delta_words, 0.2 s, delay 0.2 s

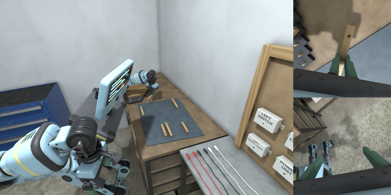R -193 475 296, 0 100 0, -8 0 -100, 110. L 3 686 1229, 1 100 0, 78 -1 -62, 14. Base. Camera 759, -4 50 87, 100 8 0

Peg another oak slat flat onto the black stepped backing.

R right 0 L left 85 down 1 away 34 cw 18 tipleft 1 close 14 B500500500
